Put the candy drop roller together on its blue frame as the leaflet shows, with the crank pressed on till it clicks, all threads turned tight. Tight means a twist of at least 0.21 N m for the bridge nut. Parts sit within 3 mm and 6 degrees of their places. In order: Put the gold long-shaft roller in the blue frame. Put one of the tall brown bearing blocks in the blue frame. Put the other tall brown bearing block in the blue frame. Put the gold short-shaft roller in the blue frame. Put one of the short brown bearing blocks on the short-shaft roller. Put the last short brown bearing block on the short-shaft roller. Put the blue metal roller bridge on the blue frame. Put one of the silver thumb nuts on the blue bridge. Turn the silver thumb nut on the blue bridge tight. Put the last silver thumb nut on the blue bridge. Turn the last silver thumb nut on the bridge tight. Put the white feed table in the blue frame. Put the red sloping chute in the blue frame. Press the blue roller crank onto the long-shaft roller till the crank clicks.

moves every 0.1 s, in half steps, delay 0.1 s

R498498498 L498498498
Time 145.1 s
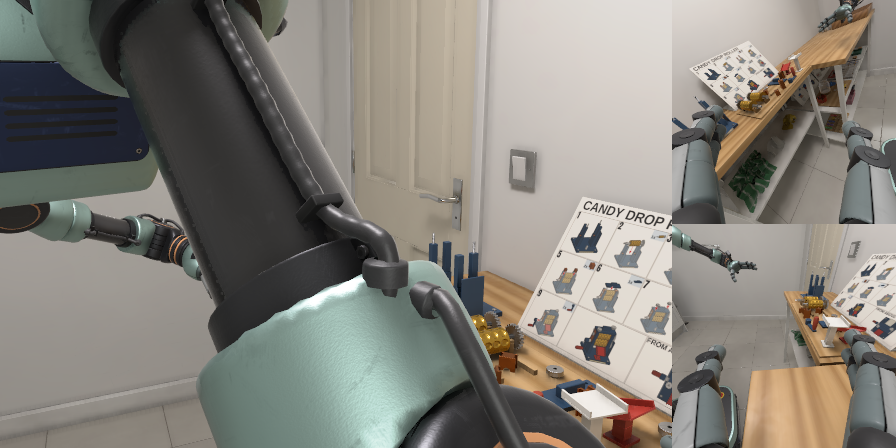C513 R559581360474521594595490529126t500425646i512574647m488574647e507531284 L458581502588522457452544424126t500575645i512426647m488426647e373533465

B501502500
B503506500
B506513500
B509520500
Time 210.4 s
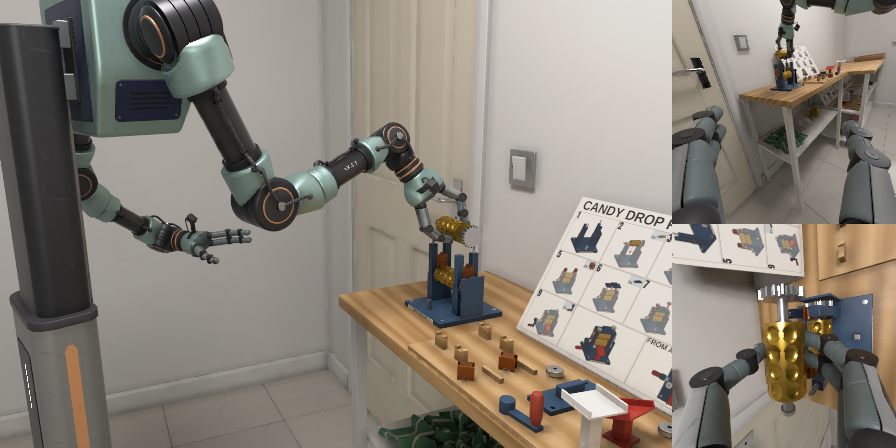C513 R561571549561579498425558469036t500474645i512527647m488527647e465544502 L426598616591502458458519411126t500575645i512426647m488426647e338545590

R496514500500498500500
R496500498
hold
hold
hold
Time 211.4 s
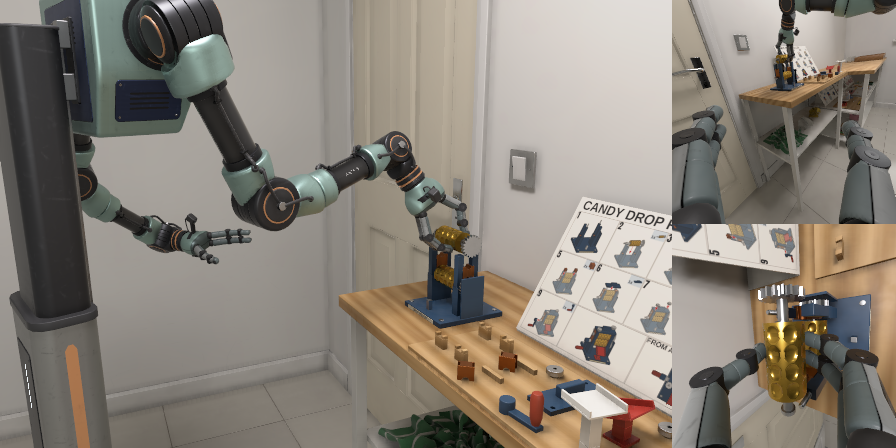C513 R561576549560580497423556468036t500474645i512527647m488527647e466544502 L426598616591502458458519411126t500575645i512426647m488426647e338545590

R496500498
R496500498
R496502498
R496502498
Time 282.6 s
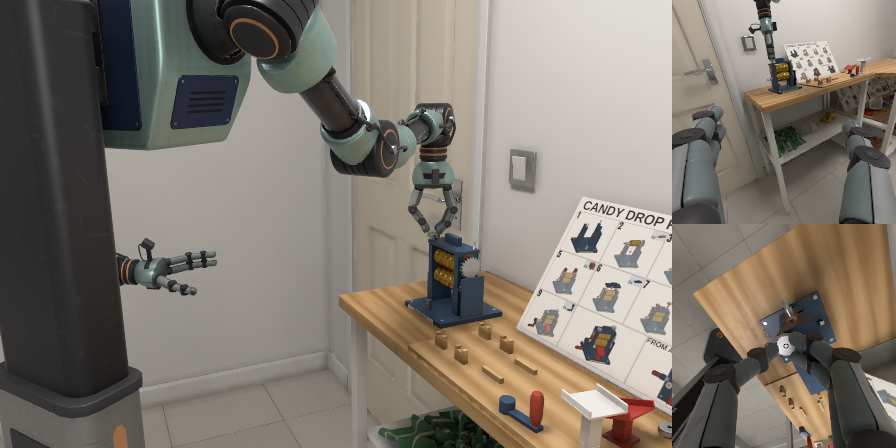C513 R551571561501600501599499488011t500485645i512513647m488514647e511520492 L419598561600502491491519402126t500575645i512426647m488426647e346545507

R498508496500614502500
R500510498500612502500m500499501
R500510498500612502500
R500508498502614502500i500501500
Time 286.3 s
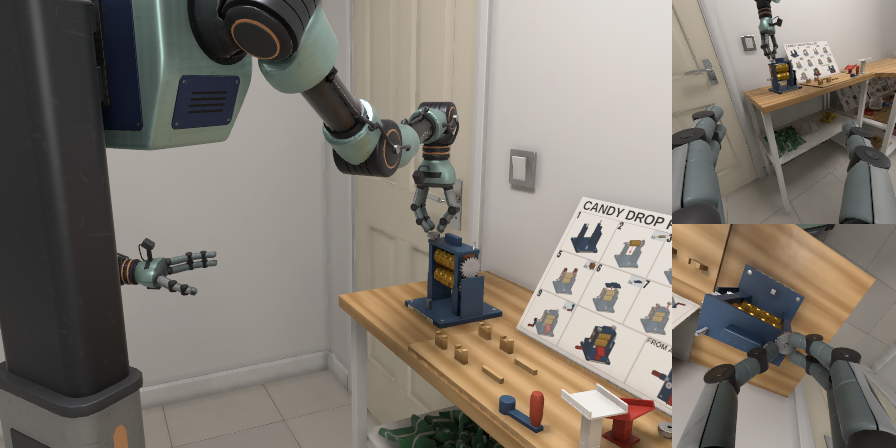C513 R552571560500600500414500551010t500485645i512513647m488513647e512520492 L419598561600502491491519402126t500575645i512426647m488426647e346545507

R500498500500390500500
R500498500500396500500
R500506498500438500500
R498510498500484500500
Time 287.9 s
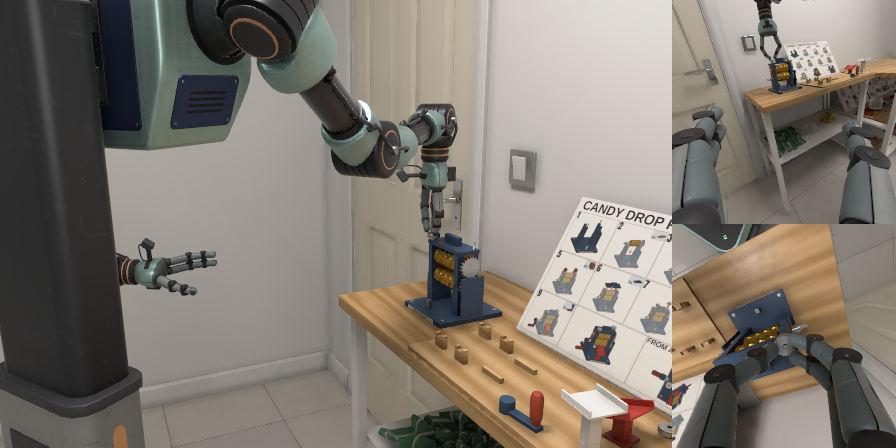C513 R551572560501600501503499600011t500485645i512513646m488513646e511521491 L419598561600502491491519402126t500575645i512426647m488426647e346545507

R500506496500614502500
R500506496500612502500m500502502
R500506496498614502500
R500508496498614500500m500501501
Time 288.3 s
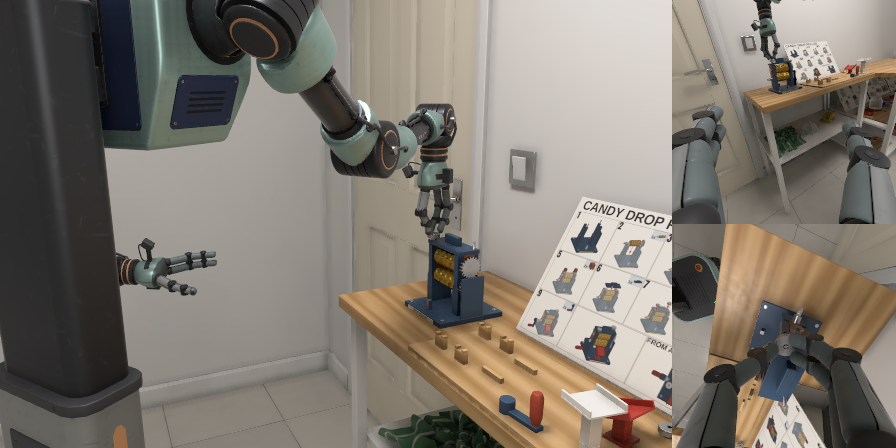C513 R551572561501600501576499565011t500485645i512513646m488514646e511521492 L419598561600502491491519402126t500575645i512426647m488426647e346545507

R500508496500612500500m500501501
R498508496500614502500
R500508496500614502500
R500508496500614502500
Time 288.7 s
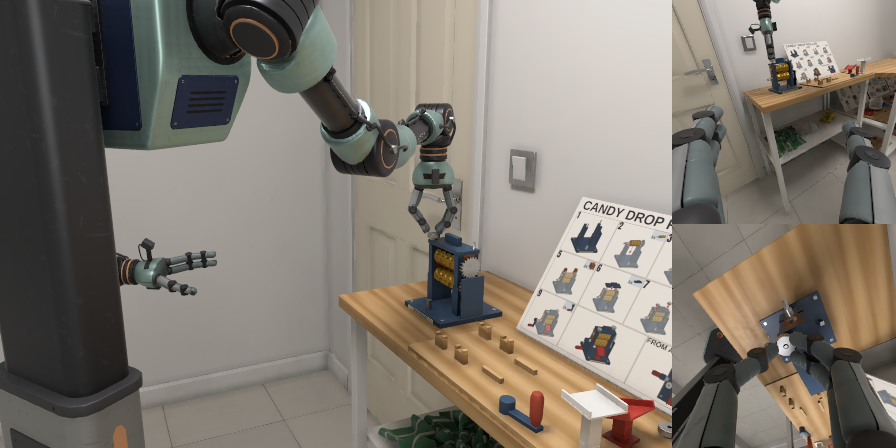C513 R551572561501600500600499498011t500485645i512514647m488514647e511520492 L419598561600502491491519402126t500575645i512426647m488426647e346545507

R500508496500612502500
R500508496500612502500i500502501
R498508496500612500500
R498508496500612500500
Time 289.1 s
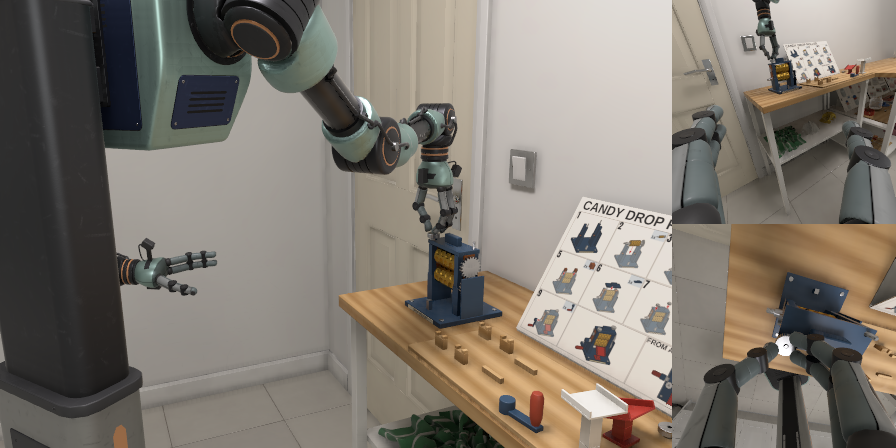C513 R552572561501600500566499424011t500485645i512514647m488514647e511519493 L419598561600502491491519402126t500575645i512426647m488426647e346545507

R498508496502614502500
R500508496502604502500
R498508496500566502500
R498508496500526500500i500501500m500501500
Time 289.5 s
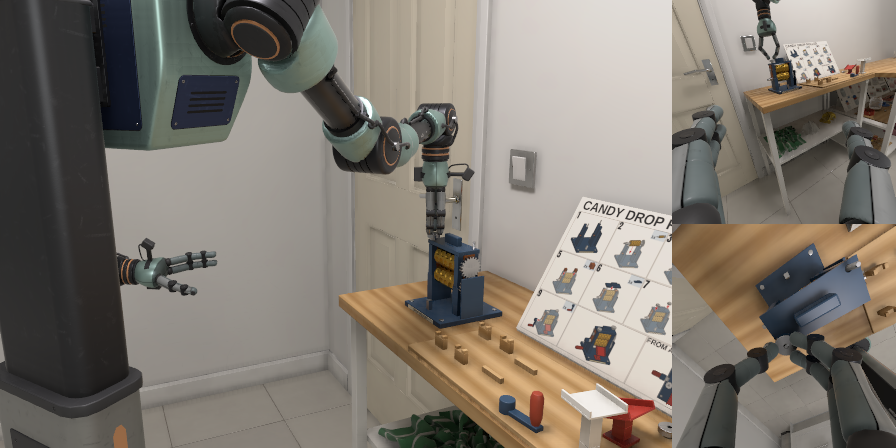C513 R552572561501600500481500402011t500485645i512514647m488514647e512519493 L419598561600502491491519402126t500575645i512426647m488426647e346545507

R496508498500506500500m500501500
hold
Rm500500501
hold
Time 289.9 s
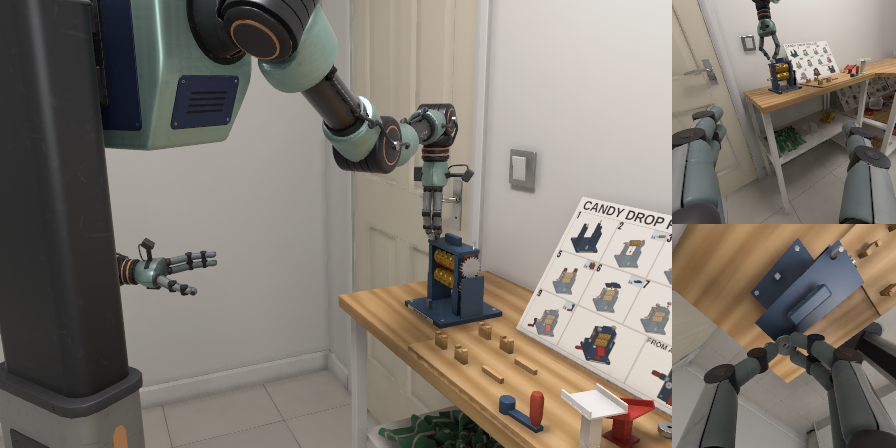C513 R552572561501600500470500405011t500485645i512514647m488514646e512519493 L419598561600502491491519402126t500575645i512426647m488426647e346545507

R496500498
R496494498500494502500i500500501
R498492498500456500500i500499500
R498494496500414500500
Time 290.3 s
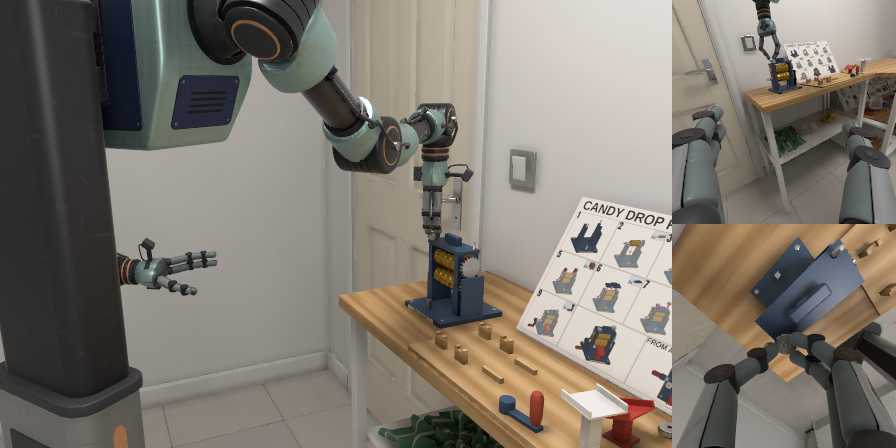C513 R552572561500600500472500404012t500485645i512515647m488514647e512519493 L420598561600502491491519402126t500575645i512426647m488426647e346545507

R496498494500392500500m500500499
R496498496500388500500
R498496496500390500500
R498496496500392500500
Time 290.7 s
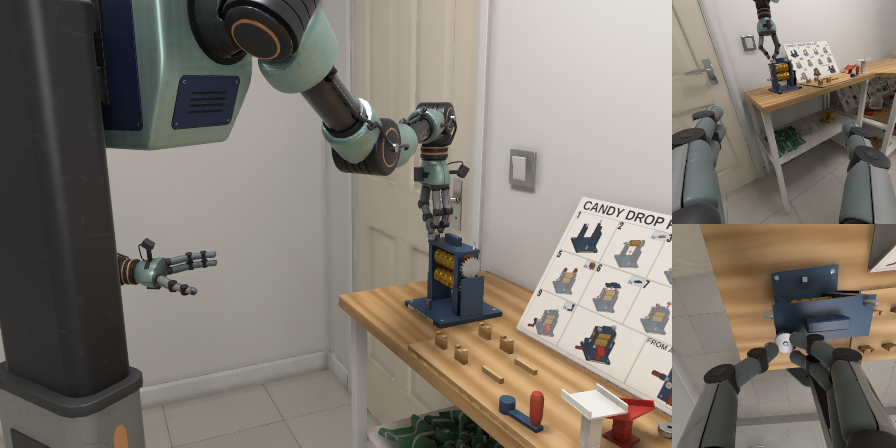C513 R551571561501600500544499410011t500485645i512514647m488513647e511520492 L419598561600502491491519402126t500575645i512426647m488426647e346545507

R498498496500388500500
R498500496500390500500
R500498494500388500500
R500498494500390500500
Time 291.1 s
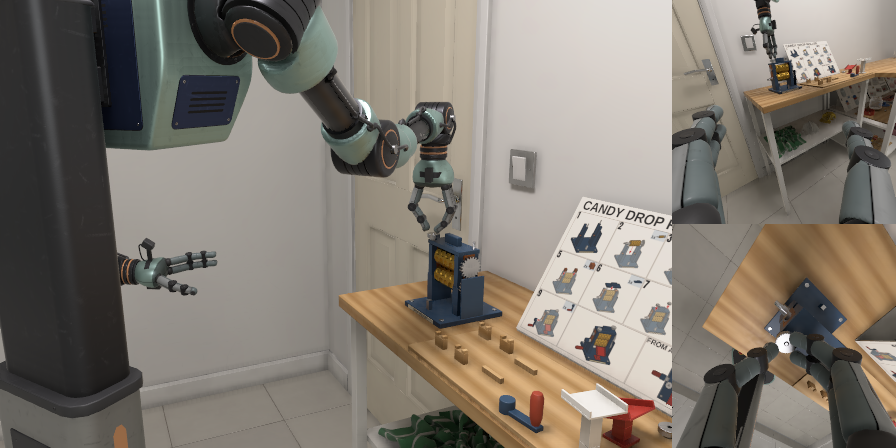C513 R551571561501600500596499470011t500485645i512514647m488514646e511520492 L419598561600502491491519402126t500575645i512426647m488426647e346545507

R500498494498392500500
R500500494498390500500
R500498496500390502500
R502498496500388502500
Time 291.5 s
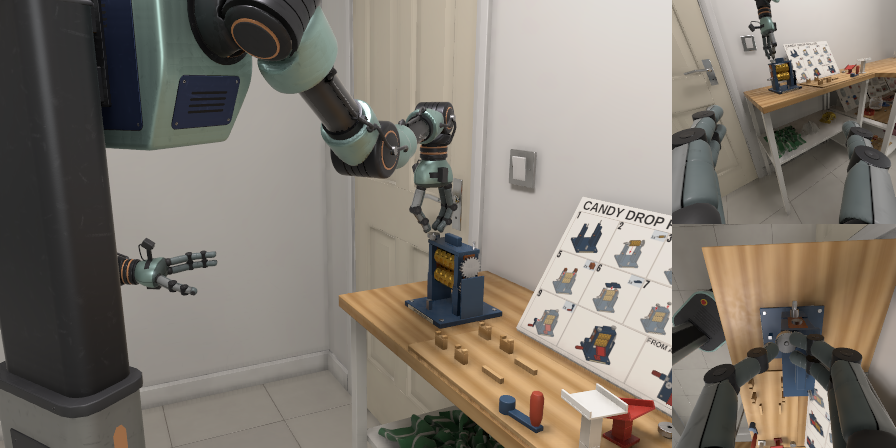C513 R551571560501600500591499541011t500485645i512514647m488514646e511521492 L419598561600502491491519402126t500575645i512426647m488426647e346545507

R504498496500390500500
R504498496500388500500
R502498496500388500500
R502498496500390500500
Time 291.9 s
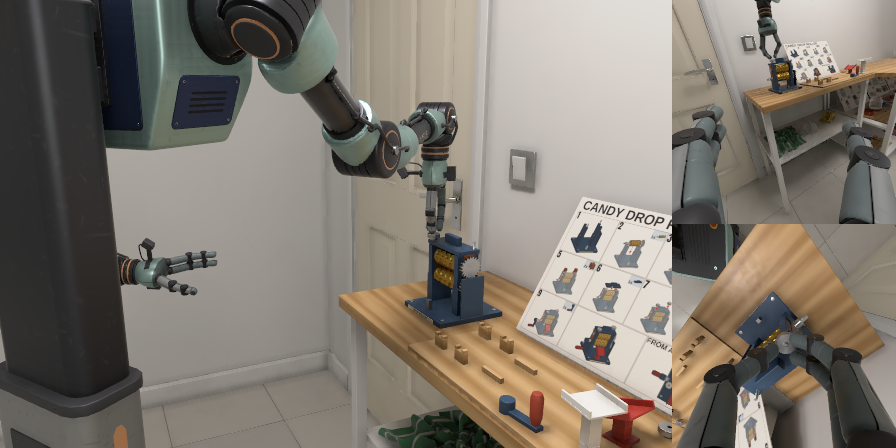C513 R551571560500600500521500598011t500485645i512514647m488514646e511521491 L419598561600502491491519402126t500575645i512426647m488426647e346545507

R502498496500388500500
R502498498500390500500
R502498500500388500500
R502498500500388500500
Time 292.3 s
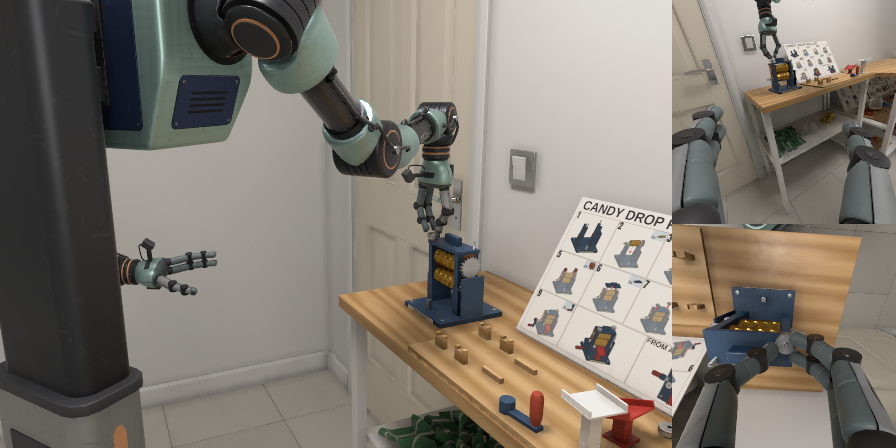C513 R552571560500600500442500582011t500485645i512514647m488514646e512520491 L419598561600502491491519402126t500575645i512426647m488426647e346545507

R502498500500392500500
R500498500500390500500
R500498500500388500500
R500498500500398500500
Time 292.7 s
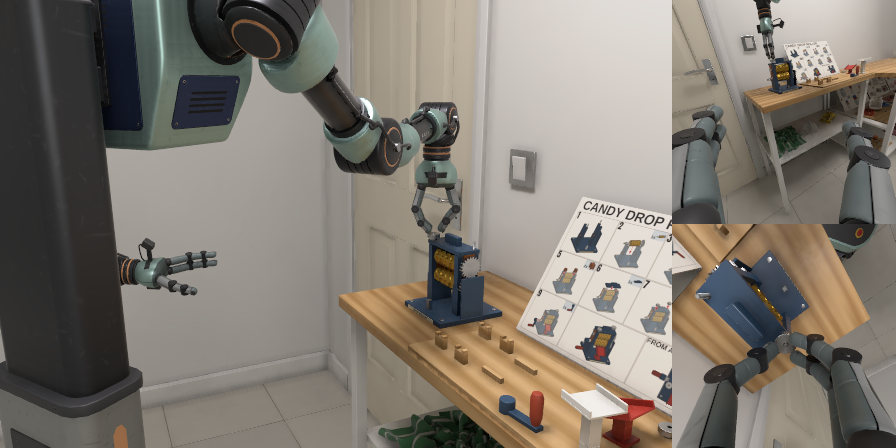C513 R552571561500600500402500522011t500485645i512514647m488514646e512519492 L419598561600502491491519402126t500575645i512426647m488426647e346545507

R500504498500438500500
R498512496500484500500
R498510494500542500500
R500506494500588500500
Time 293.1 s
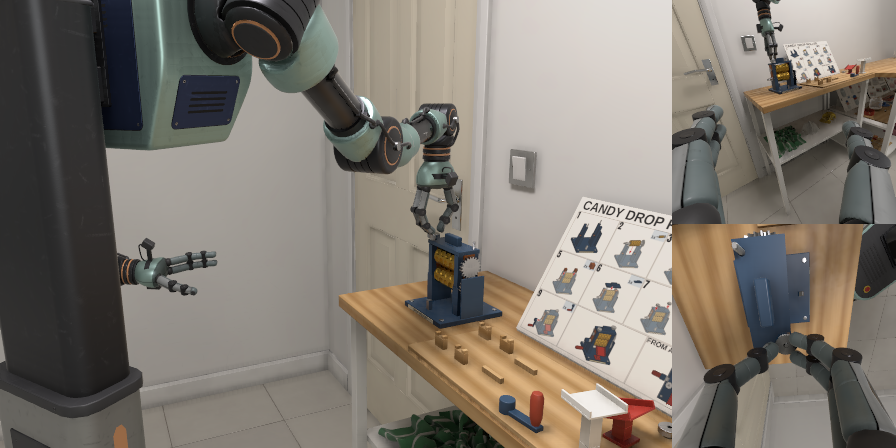C513 R552572561500600500406500465011t500485645i512514646m488514646e512519492 L419598561600502491491519402126t500575645i512426647m488426647e346545507

R500506496500610500500
R500506496500614498500m500500501
R500506496500614498500i500502501
R500506494500614500500i500503501
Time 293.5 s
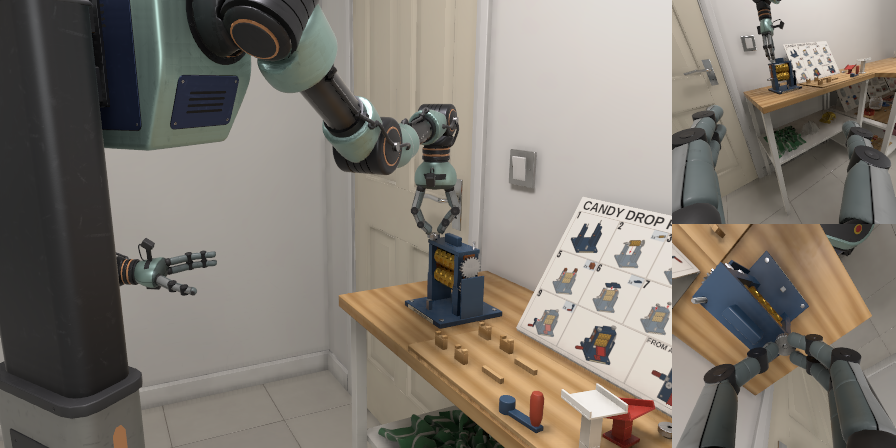C513 R552572560500600500406500535010t500485645i512512646m488513646e512520492 L419598561600502491491519402126t500575645i512426647m488426647e346545507

R500506494502614500500
R500506494500612500500
R500506494500612500500i500503501m500501501
R500506494500612500500
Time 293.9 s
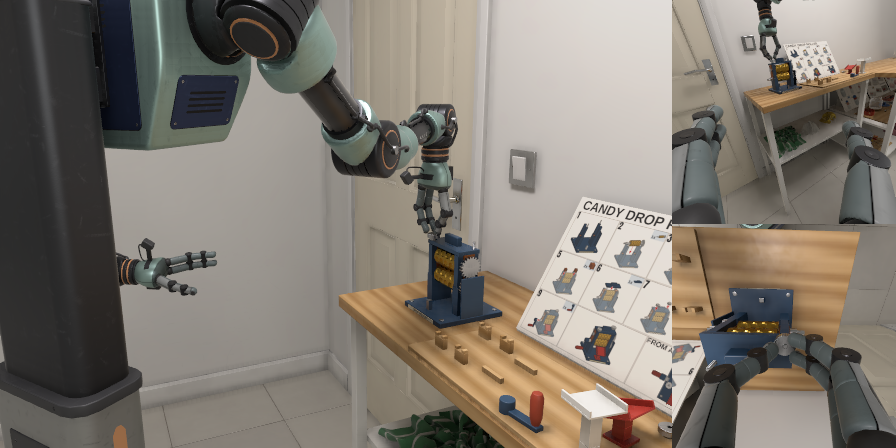C513 R552572560501600500463500593010t500485645i512512646m488513646e511521492 L419598561600502491491519402126t500575645i512426647m488426647e346545507

R498506494500614500500i500503501
R498506494500614502500
R498506496500612502500
R500506494498614502500m500500501
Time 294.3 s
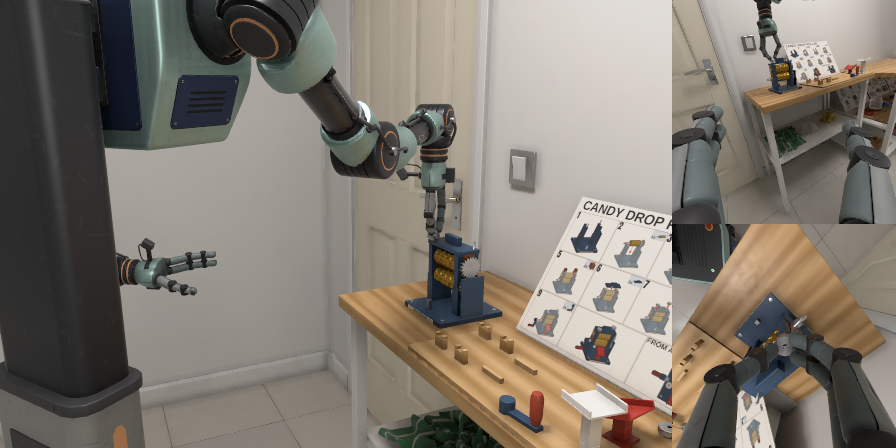C513 R551572561501600501543499590011t500485645i512514647m488514647e511521491 L419598561600502491491519402126t500575645i512426647m488426647e346545507

R500506494498616502500i500499500
R498508494500614500500
R498508496500614500500
R498508496500612502500
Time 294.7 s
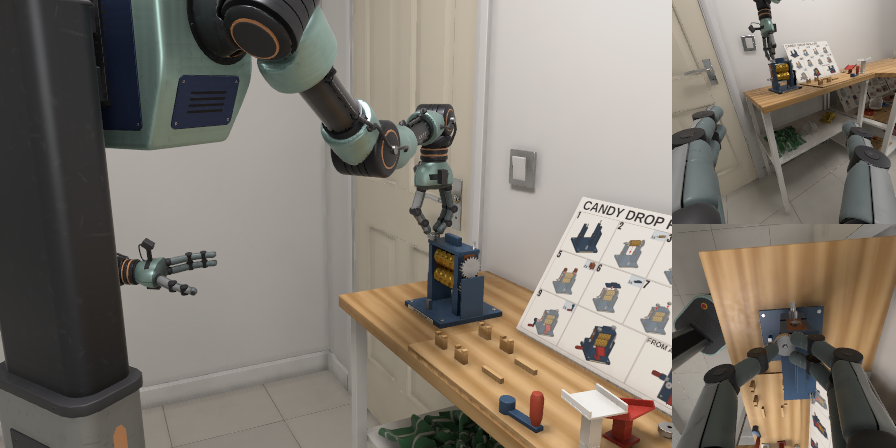C513 R551572561501600500593499538012t500485645i512515647m488513647e511521492 L419598561600502491491519402126t500575645i512426647m488426647e346545507

R498508496500614502500
R498508496500614502500
R498508496500614502500
R498508498502612502500
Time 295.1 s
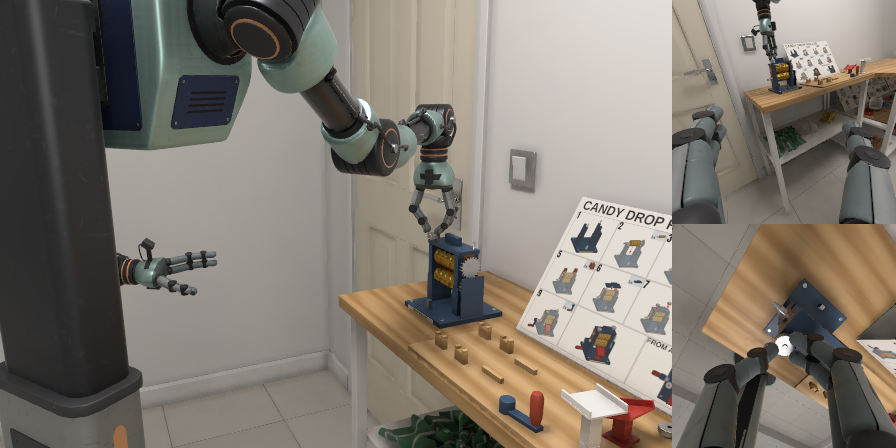C513 R552572561502600500586499448011t500485645i512514647m488513646e511520492 L419598561600502491491519402126t500575645i512426647m488426647e346545507

R498508498502614502500
R498508498502616502500
R498508498500616502500
R498508498500604502500
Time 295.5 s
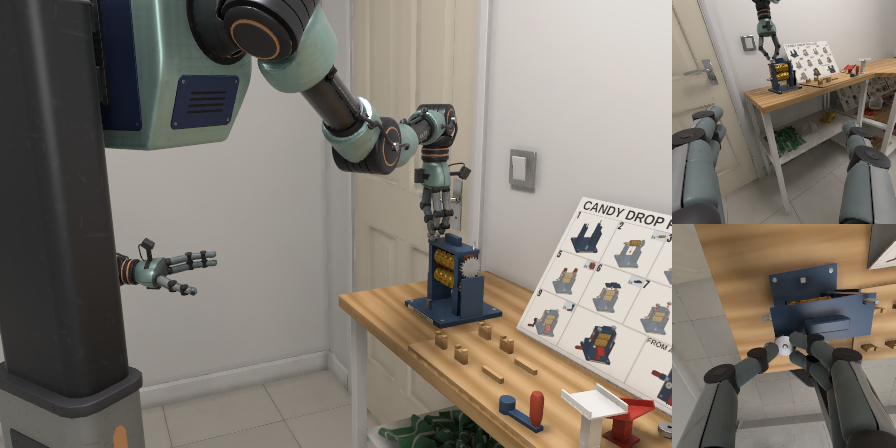C513 R552572561501600500519500402011t500485645i512514647m488513647e512519492 L419598561600502491491519402126t500575645i512426647m488426647e346545507

R498508498500566500500m500501501
hold
R498508498502506500500
hold
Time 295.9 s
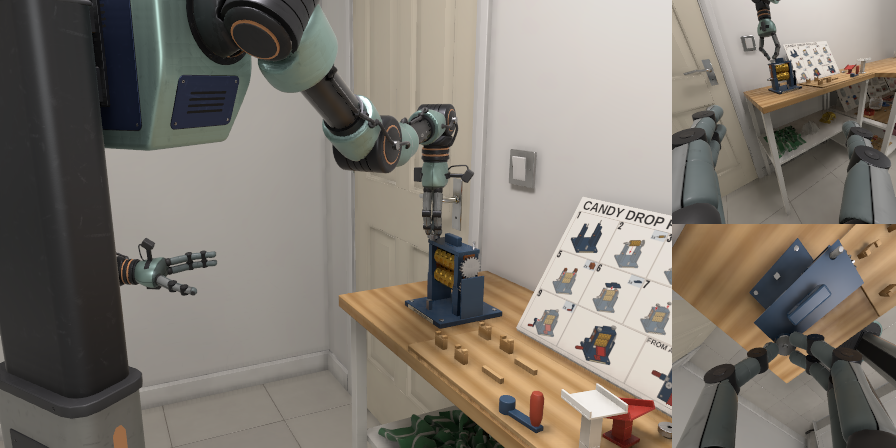C513 R552572561501600499471500404011t500485645i512514647m488513646e512519493 L419598561600502491491519402126t500575645i512426647m488426647e346545507

hold
R498500498
R498492498500494500500
R496492500500456500500
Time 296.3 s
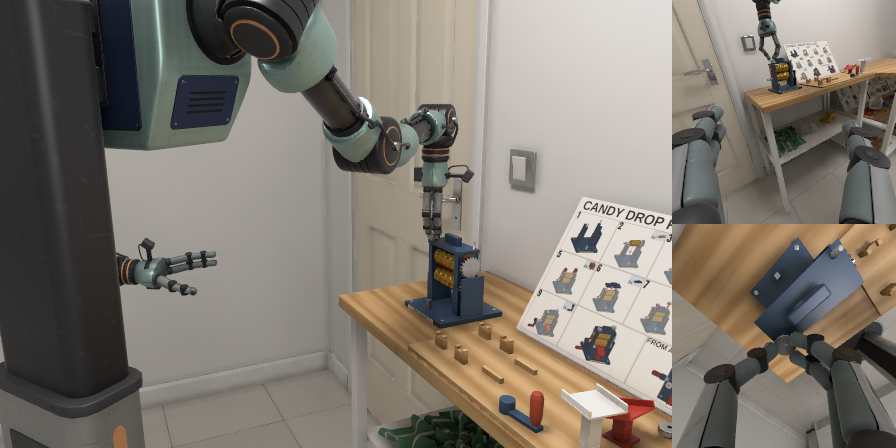C513 R552572561501600500470500405011t500485645i512514647m488513647e512519492 L419598561600502491491519402126t500575645i512426647m488426647e346545507

R496494498500414500500
R496496496500394500500m500500499
R496498494500390500500
R498498496500390500500
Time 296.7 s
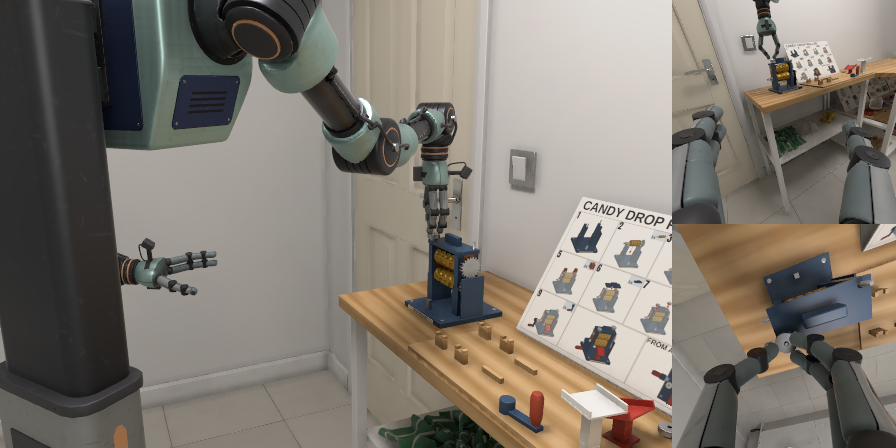C513 R551571561501600500523500403011t500485645i512514647m488514647e511520492 L419598561600502491491519402126t500575645i512426647m488426647e346545507

R498498496500390500500
R498498496500388500500
R498498496500390500500
R500498494500390500500
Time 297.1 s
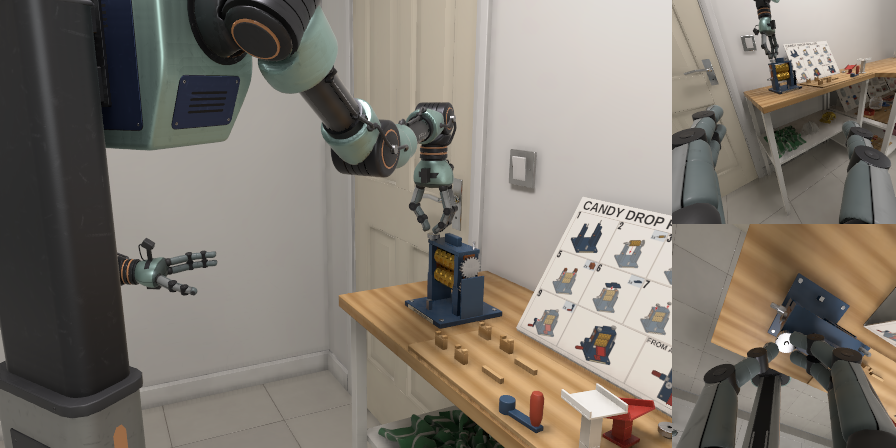C513 R551571561501600500582499443011t500485645i512514647m488514646e511520492 L419598561600502491491519402126t500575645i512426647m488426647e346545507

R500498494500390500500
R500498494498390500500
R502498494498388500500
R502498496500390500500
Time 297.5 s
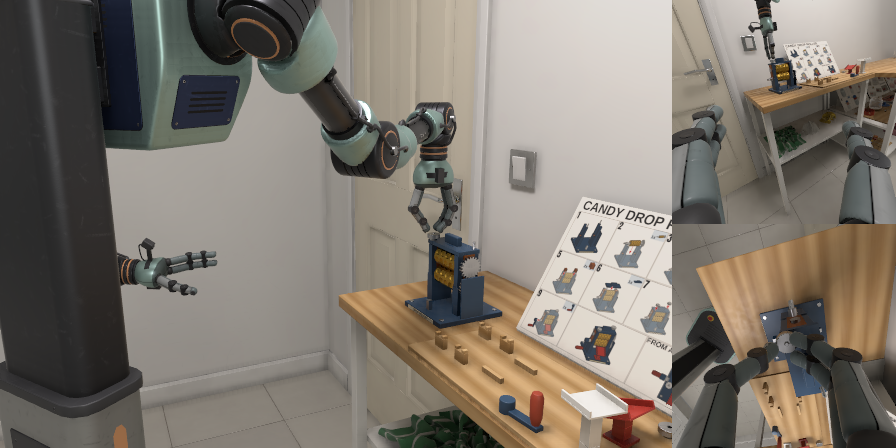C513 R551571560501600500595499532011t500485645i512514647m488514646e511521492 L419598561600502491491519402126t500575645i512426647m488426647e346545507

R502498496500390500500
R502498496500392500500
R502498496500388500500
R502500496500390500500
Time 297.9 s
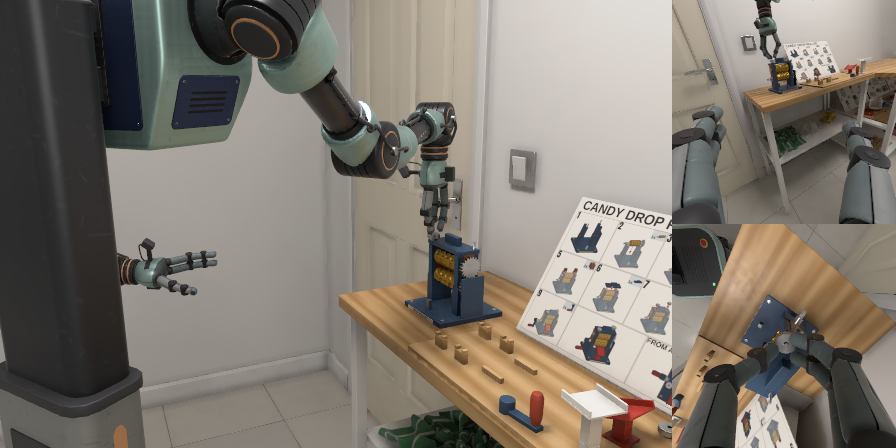C513 R551571560501600500541500591011t500485645i512514647m488514646e511521491 L419598561600502491491519402126t500575645i512426647m488426647e346545507

R502500496498388500500
R502498496498388500500
R502496498500392500500
R502498500500392500500
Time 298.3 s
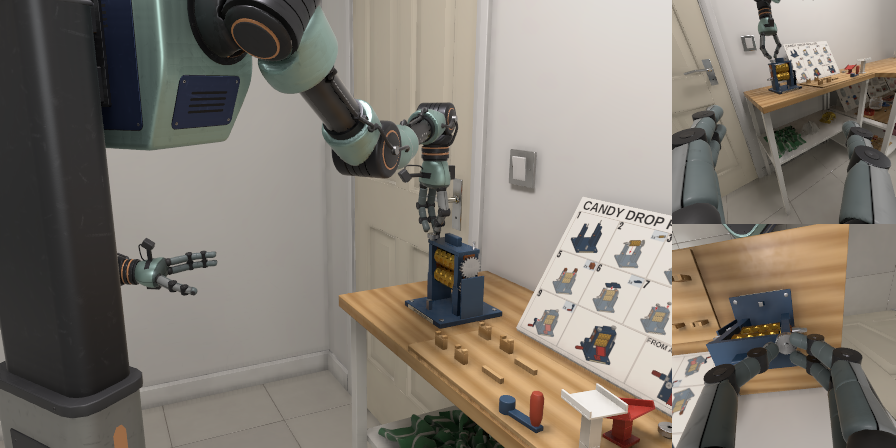C513 R552571560501600500459501591011t500485645i512514647m488514646e511521491 L419598561600502491491519402126t500575645i512426647m488426647e346545507

R502498500500388500500
R502498500500388500500
R502498498500388500500
R500498500500392500500
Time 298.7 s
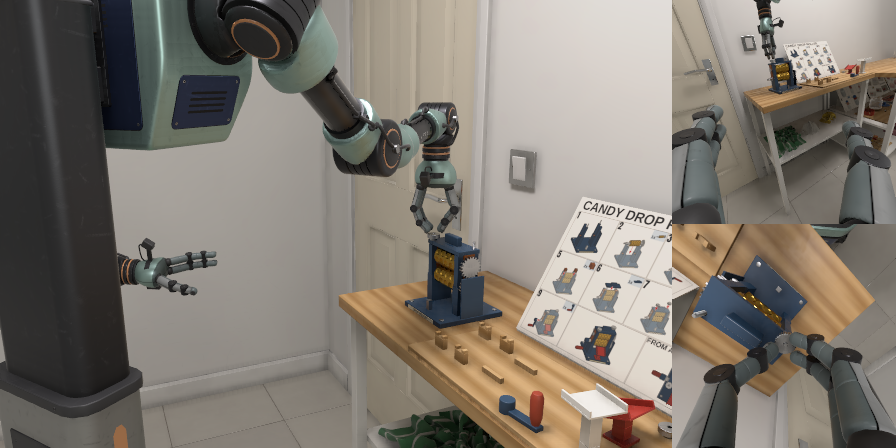C513 R552571560500600500405500531011t500485645i512514647m488514646e512520492 L419598561600502491491519402126t500575645i512426647m488426647e346545507

R498498500500398500500
R498504498500436500500
R500510496500484500500
R500508496500542500500
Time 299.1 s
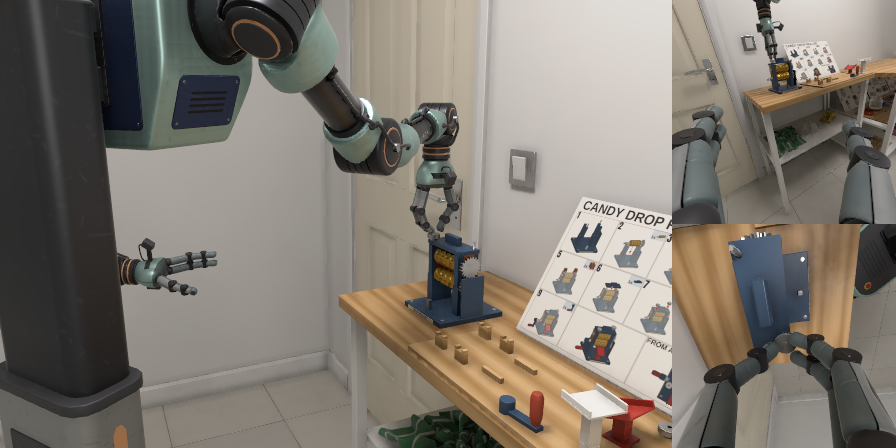C513 R552572561500600500406500465011t500485645i512514647m488514646e512520492 L419598561600502491491519402126t500575645i512426647m488426647e346545507

R502506496500588500500
R502506496500608500500m500499500
R502506496500612500500
R500506496500616500500
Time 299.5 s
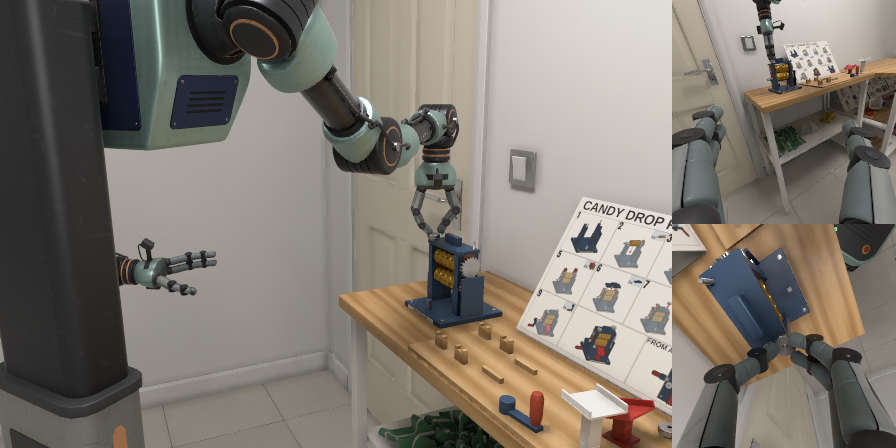C513 R552572560500600500401500514011t500485645i512513646m488514646e512519492 L419598561600502491491519402126t500575645i512426647m488426647e346545507

R500506494500612500500m500499501
R500506494500612500500m500499501
R500506494500614500500i500502501
R500506494500614500500
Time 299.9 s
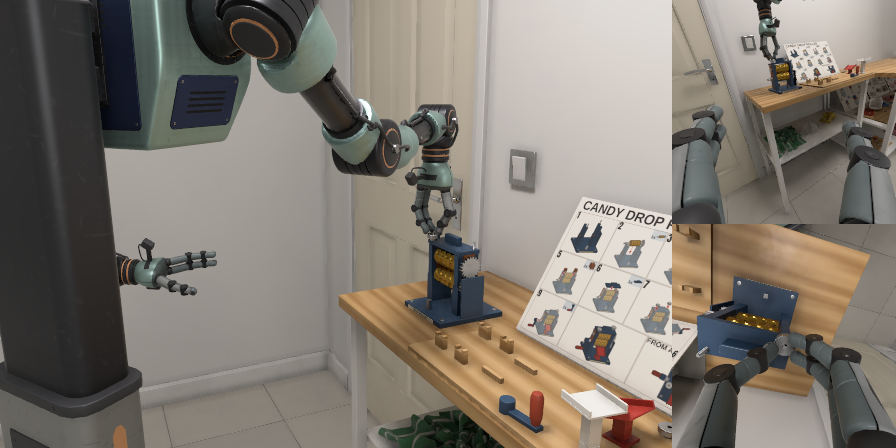C513 R552572560500600500444500583011t500485645i512513646m488514646e512520492 L419598561600502491491519402126t500575645i512426647m488426647e346545507

R500506494498614500500
R500506494498614500500
R498506494500614500500
R498506494500614500500
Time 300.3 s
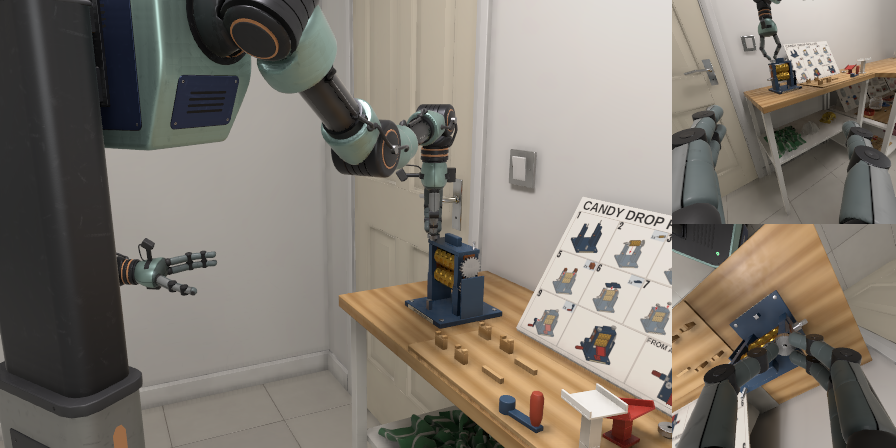C513 R551572561500600500513500599011t500485645i512513647m488514647e511520492 L419598561600502491491519402126t500575645i512426647m488426647e346545507

R498506492498614502500
R498506492500614502500i500499500
R498508494500614502500m500498500
R498508494498612502500
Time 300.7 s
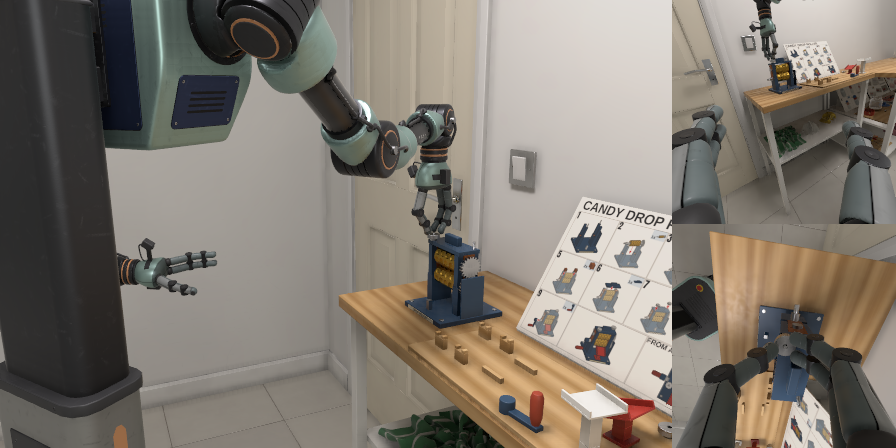C513 R551572561501600501588499547011t500485645i512514647m488514647e511521492 L419598561600502491491519402126t500575645i512426647m488426647e346545507

R498506496498614502500
R498508496500614502500
R496506494500612502500
R496506494500614502500
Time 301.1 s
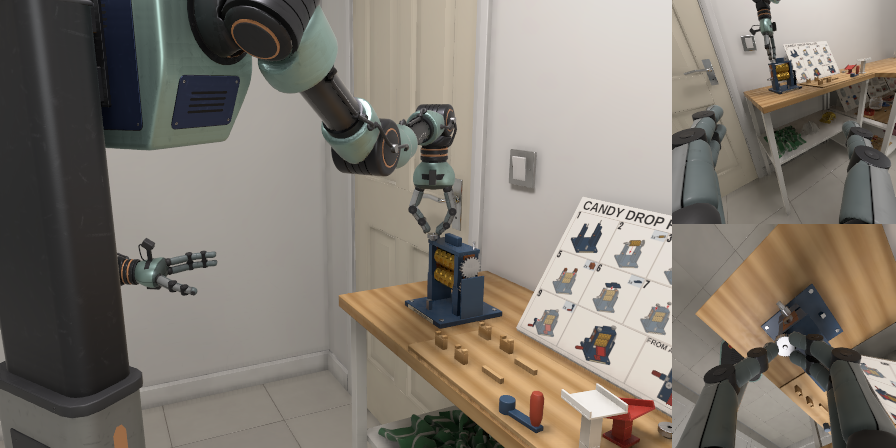C513 R552572561501600500595499468011t500485645i512513647m488513647e511520492 L419598561600502491491519402126t500575645i512426647m488426647e346545507

R498506496500614502500m500499500
R496506496500612502500i500500499
R496506498500614500500
R498506498500614500500m500500501
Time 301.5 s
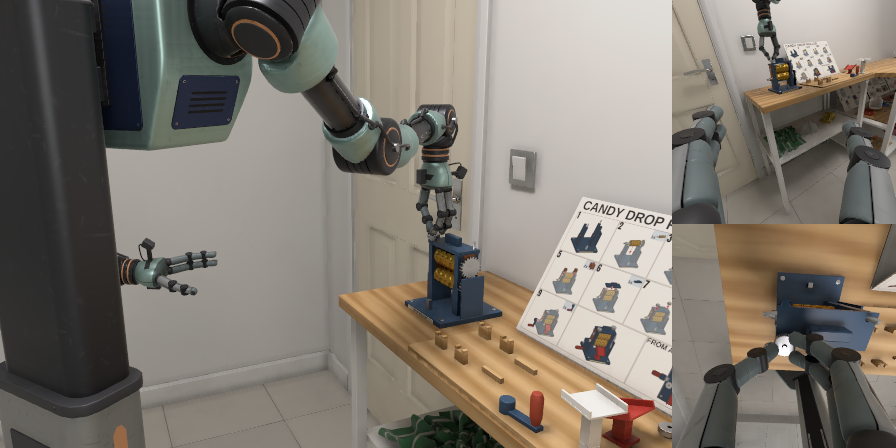C513 R552572561501600500540500408010t500485645i512513647m488512646e511520492 L420598561600502491491519402126t500575645i512426647m488426647e346545507

R498506498502606502500m500501501
R498506498502566502500
R496506500500526500500
R496506500500506500500
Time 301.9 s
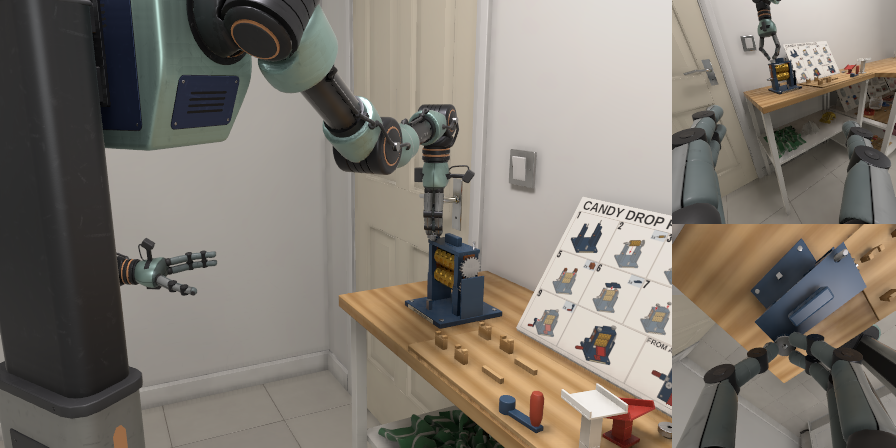C513 R552572561500600500472500404010t500485645i512513646m488513646e512519492 L419598561600502491491519402126t500575645i512426647m488426647e346545507

hold
Rt500495500i500505500m500506500
R494500498t500489500i500511500m500514500
R492492496500494500500t500490500m500516500
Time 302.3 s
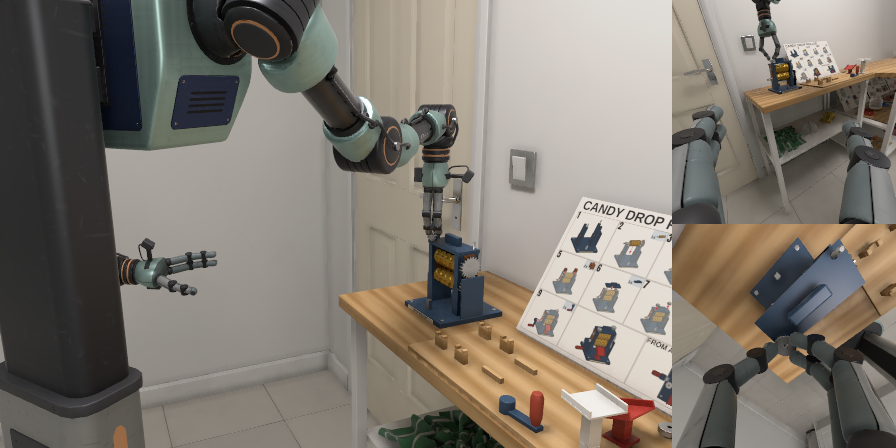C513 R552572561501600500470500404014t500483645i512515646m488514646e512519492 L419598561600502491491519402126t500575645i512426647m488426647e346545507

R496490496500458500500
R498492496500420500500m500503500
R498496494500404500500m500498500
R498498494500400500500m500496500
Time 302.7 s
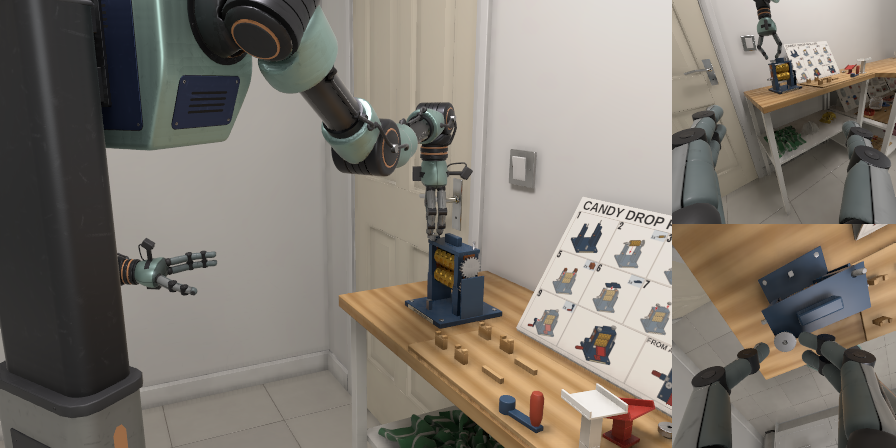C513 R551571561501600500501500400034t500475645i512524646m488528646e511520492 L419598561600502491491519402126t500575645i512426647m488426647e346545507

R500500496500398500500
R500498498500396500500
R508498502502396500500i500497500
R508504502500398502500
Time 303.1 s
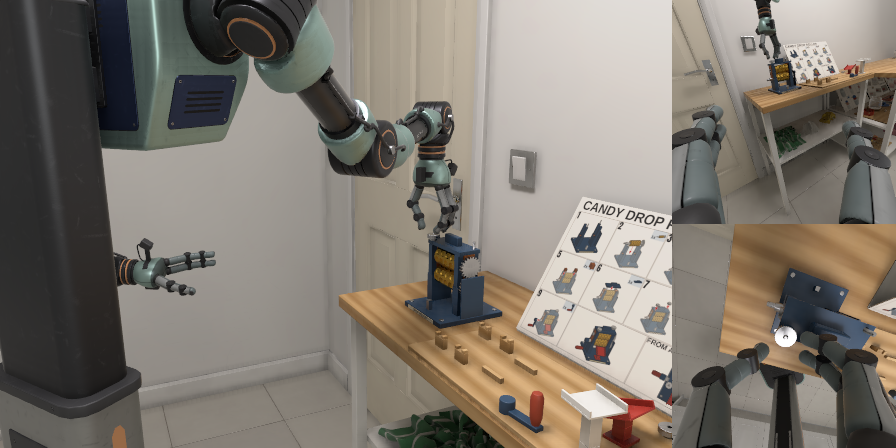C513 R550571560501600500570499428033t500475645i512526646m488524646e511521492 L419598560600501491491520402126t500575645i512426647m488426647e346545507

R506502498500396500500
R502496492500396500500
R498496490500400500500m500502501
R500498494500398500500
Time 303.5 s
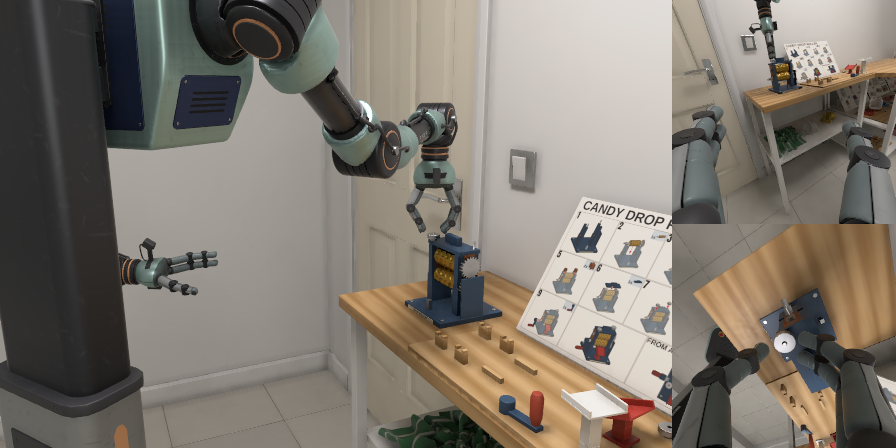C513 R552571560500600500600500497031t500475645i512524646m488522646e511521492 L420598561600502491491519402126t500575645i512426647m488426647e346545507

R502498496500396500500
R504498498500398500500
R502500498500400500500
R502498498500400500500
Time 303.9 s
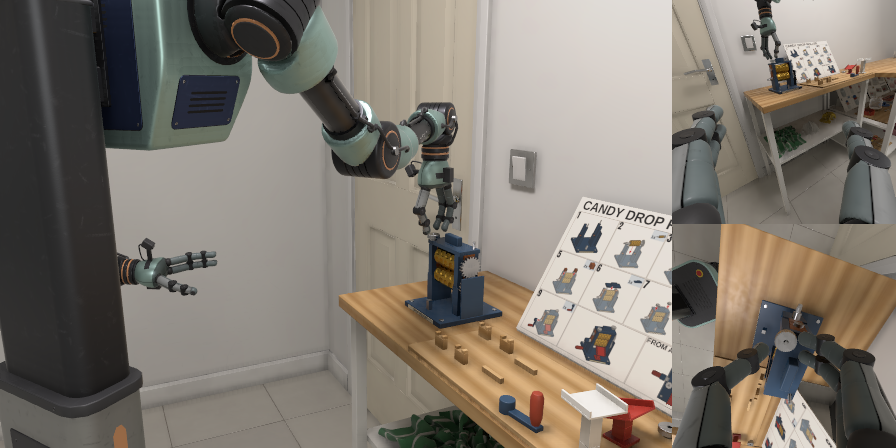C513 R552571560501600500568500574032t500475645i512524646m488524647e511521491 L419598561600502491491519402126t500575645i512426647m488426647e346545507

R500498498500398500500
R500498498500400500500
R500498498500398500500
R502500498500404500500
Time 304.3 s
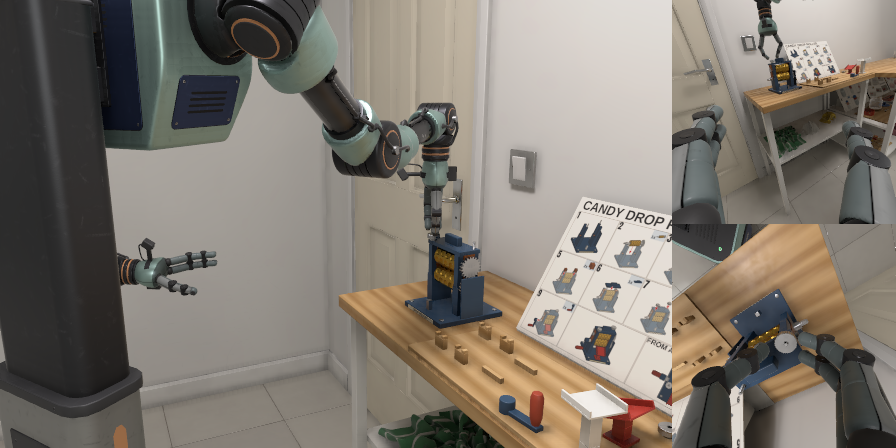C513 R552571560500600500498500600032t500475645i512524646m488524647e511521491 L419598561600502491491519402126t500575645i512426647m488426647e346545507

R502516498500440500500
R500528498
R500522496
hold
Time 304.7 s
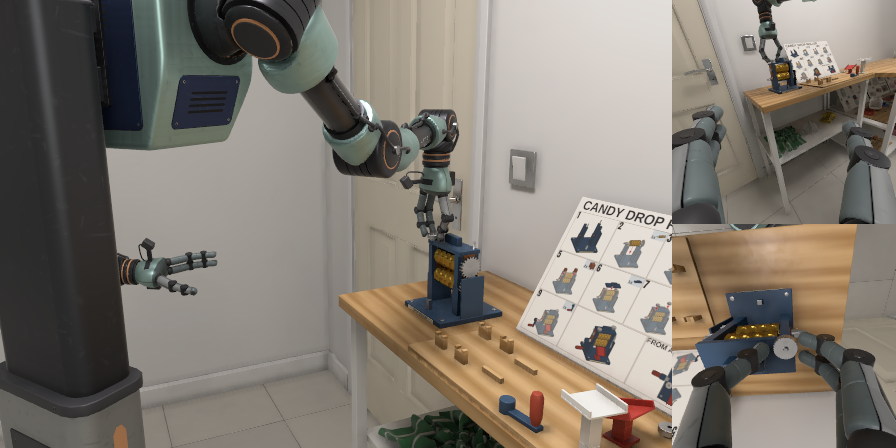C513 R552575560500600500462500593032t500475645i512524646m488524647e512521491 L419598561600502491491519402126t500575645i512426647m488426647e346545507

hold
R500500498500500500500t500504500i500496500m500496500
Rm500495500
Rt500504500i500496500m500495500
Rt500505500i500496500m500495500
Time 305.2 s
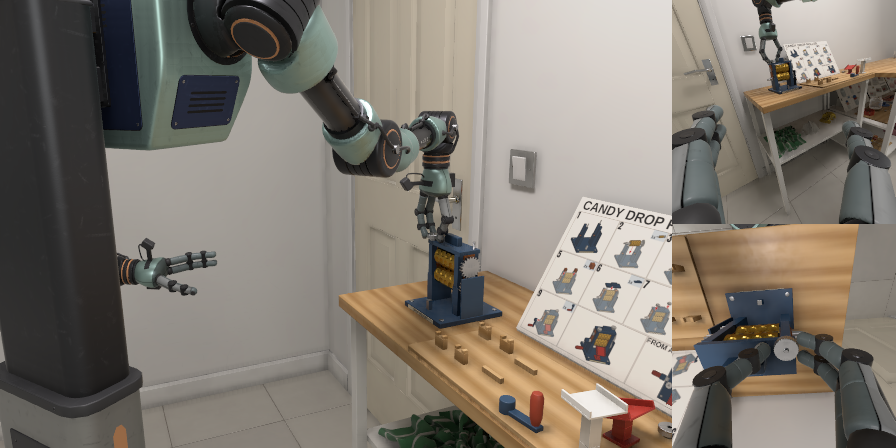C513 R552576560500600500462500593029t500476645i512522646m488522647e512520492 L419598561600502491491519402126t500575645i512426647m488426647e346545507

Ri500501500m500495500
Rt500504500i500501500
Rt500505498i500495498m500496498
Rt500516493i500486495m500487494
Rt500526487i500478492m500479491
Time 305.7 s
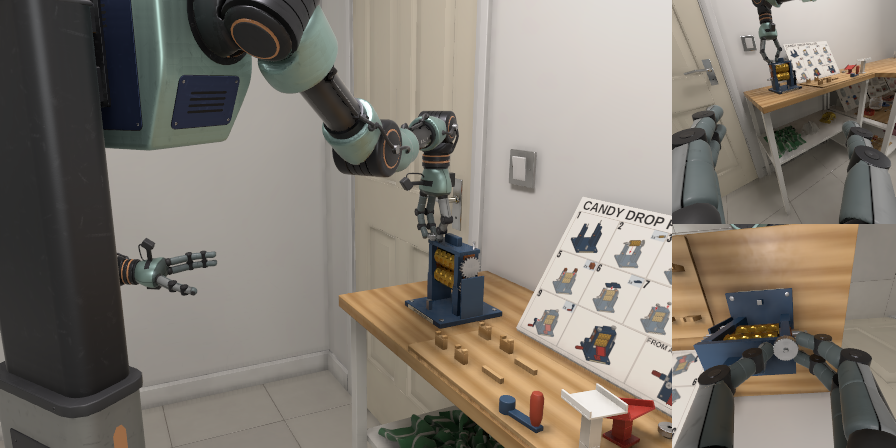C513 R552576560500600500462500593022t500480646i512521646m488518647e512520492 L419598561600502491491519402126t500575645i512426647m488426647e346545507

Rt500520491i500484495m500484494
R498498496t500518492i500486495m500486495
Rm500487495
Ri500485495m500486495
